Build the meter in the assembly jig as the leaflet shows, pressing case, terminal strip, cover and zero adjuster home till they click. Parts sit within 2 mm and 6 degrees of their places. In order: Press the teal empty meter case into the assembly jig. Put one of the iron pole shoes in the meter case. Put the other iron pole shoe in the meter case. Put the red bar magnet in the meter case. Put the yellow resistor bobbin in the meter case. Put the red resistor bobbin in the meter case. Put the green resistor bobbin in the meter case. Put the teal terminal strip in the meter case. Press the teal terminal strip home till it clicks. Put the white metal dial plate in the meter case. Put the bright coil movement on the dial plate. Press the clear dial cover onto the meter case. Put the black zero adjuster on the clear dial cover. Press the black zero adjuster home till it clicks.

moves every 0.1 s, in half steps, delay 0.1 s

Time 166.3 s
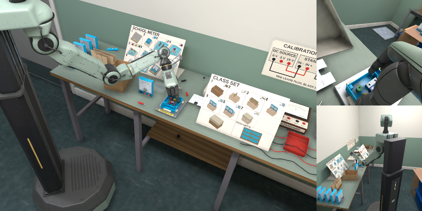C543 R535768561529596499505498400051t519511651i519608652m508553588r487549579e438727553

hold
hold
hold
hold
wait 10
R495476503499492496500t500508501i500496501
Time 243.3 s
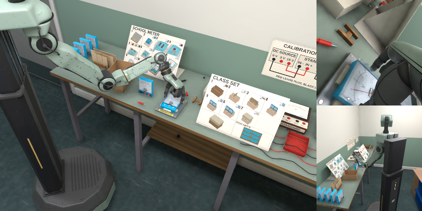C543 R532774558490597477588498452062t517500649i518608650m508555576r487551568e432734547

R499536498
hold
R497532497
R497530497
hold
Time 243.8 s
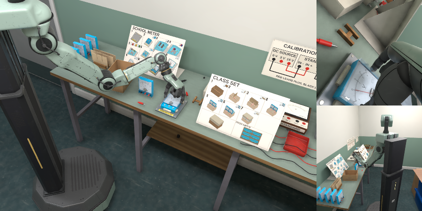C543 R532774559490597477588498452062t516500648i517608650m508555576r487551568e433734547

hold
R497532497t503521501i503480500
Rt500499500i500499500
Ri500501500
hold
R499506498t501500500i500500501
R498496499t501500500
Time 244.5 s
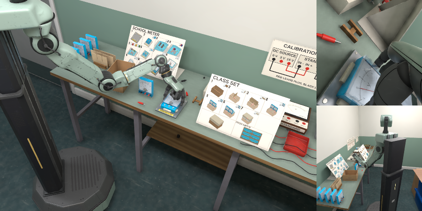C543 R532778558489597477588499452066t515497648i517610649m508555576r487551568e432735546

R498496499t500496500i500504500m500500501r500500501
R500494500t501494501i501509500m500499506r500498505
R502484501t502496501i502509500m500500507r500499506
R500472500t503500500i502503500m500500507r500499506
R498468499t502503500i501498500m500499506r500499506
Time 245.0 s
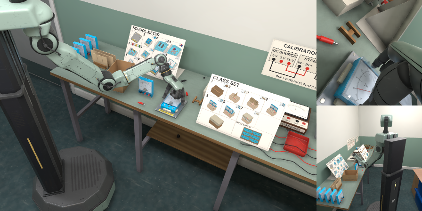C543 R531775558489597477588499452076t517492649i518621650m508554582r487550573e432735546

R500472500m500499505r500499505
Rt501500500m500499504r500499504
R502496501
Rm500500502
Rm500500501
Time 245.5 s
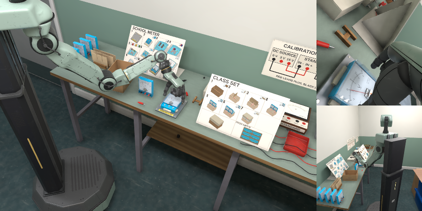C543 R531770558489597477588499452072t519494649i519618650m508553589r487548579e433734547

hold
Ri500501500
Rt500497500i500503500
Rt500495499i500505499
Rt500494499i501505499
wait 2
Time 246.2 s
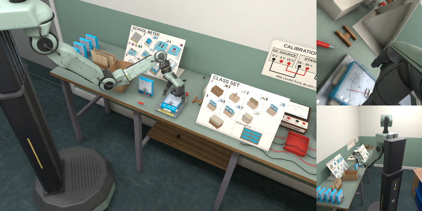C543 R531770558489597477588499452080t519488648i520623649m508553590r487548579e433734547

hold
hold
R496478491503506490500t500506501i499498500
R492454477507512481500t500510501i499495501
R485442456510516472500t500512501i500493501
R481442435512520464500t500511500i500494499
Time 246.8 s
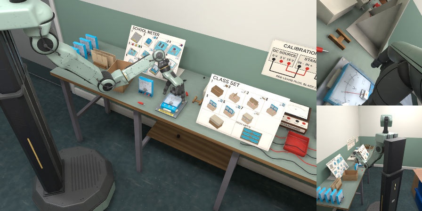C543 R531765556495598480585494449074t519493648i519619650m508553590r487548579e430736545

R479444419513524460500t500511500i500495499
R477448409513524460500t500510500
R476452404513524460500t500509497i500495499
R477454402511524461500t500510490i500492500
R479458401509522461500t502511484i500490495
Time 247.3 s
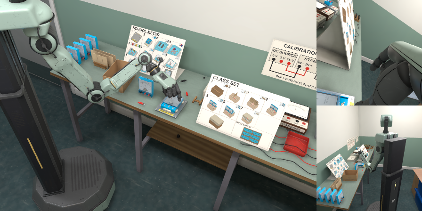C543 R527750534529595491566473430051t520510648i519609650m508553590r487548579e416747534

R481460402509522461500i500490489
R481462402509522461500t502505490i502491485
R479466401509522459500t501506495i502492486
R481468402508522457500t500509497i502491491
R483470402508522457500t500511499i502490496
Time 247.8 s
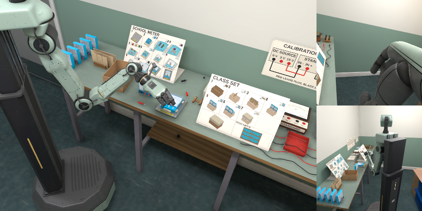C543 R522738507561579491537461416030t522523630i521591634m508553590r487548579e402753524

R486478422507520460500t500507499i501490499
R491488448505518466500i500495500
R495494474502512478500t500502500i500495500
R498500491t500501500i500499500
R501502498499502498500t501499499i501495498m500500499r500500499
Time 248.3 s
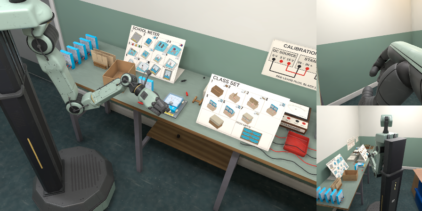C543 R520731489581556483510459409013t522534629i523580631m508553590r487548579e392755521

Rt500498500i500499500m500499500r500500501
Rt500501500i500498500m500500501
Rt500503500i500498500m500501500r500500501
Rt500500501i500500501m500501500
Rt500502500i500500501 B500500497
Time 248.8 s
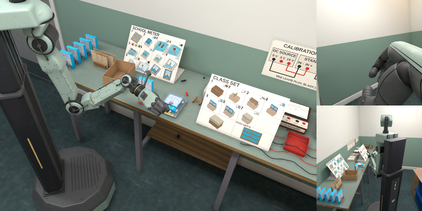C543 R520731488581555482509458409010t522535628i524576630m508553589r487548580e392755521

Rt500505498i501495498m500500499r500500498 B501500490
Rt500501500i500499500m500500501r500500499 B502500481
Rt500500501i500501500m500500501 B502500473
R501500498t500499501r500500501 B503500465
B504500458
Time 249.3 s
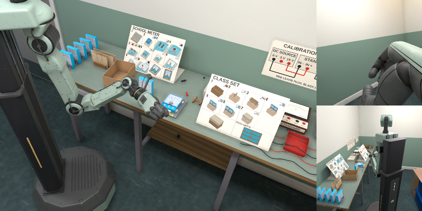C543 R519731478580555477503458409008t522537629i524575630m508553590r487548579e393755519

B504500453
R501500498 B504500447
B505500443
B506500439
B506500437
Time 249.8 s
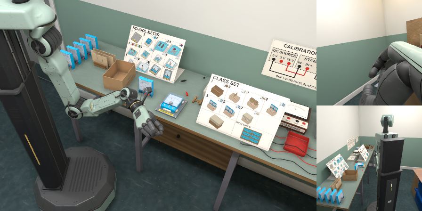C543 R510731446574555461484458410008t522537629i524576630m508553590r487548580e395755512

B505500435
R498500499 B505500435
B506500436
B506500438
B505500441
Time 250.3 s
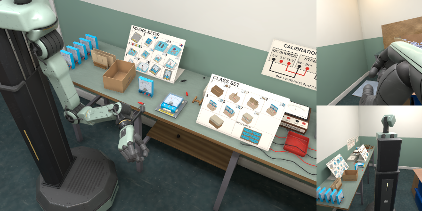C543 R491731410562555444463458417008t522537629i524576630m508553590r487548580e397755503

B504500445
B504500450
R499498502 B504500456
B504500463
B503500470
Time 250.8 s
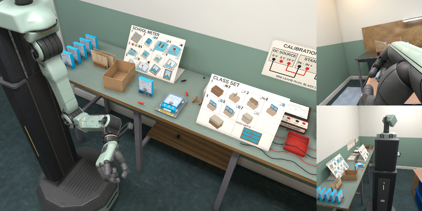C543 R470731385550555433447459426008t522537629i524576630m508553590r487548580e396755495

R502500501 B502500478
B501500486
R501500502 B501500494
B507500500
B519500501
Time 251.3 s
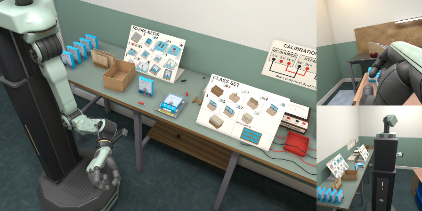C543 R463731379546555430443458429008t522537629i524576630m508553590r487548580e395755492

B532500500
R507504496 B542500499
B548500500
B549500500
B545500500
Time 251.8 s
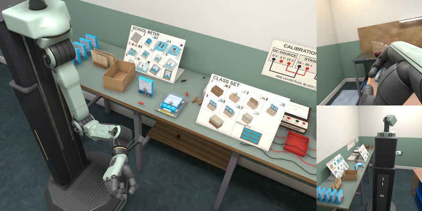C543 R483731369546555431443458429008t522537629i524576630m508553590r487548580e411755483

B536500500
B524500500
B511500500
B502500502
B499500507
